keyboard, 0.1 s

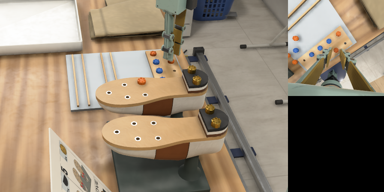R 131 814 1279, 0 100 -1, 57 0 82, 33. Base. Camera 1737, 3 62 79, 100 -5 0

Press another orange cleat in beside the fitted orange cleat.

> f6
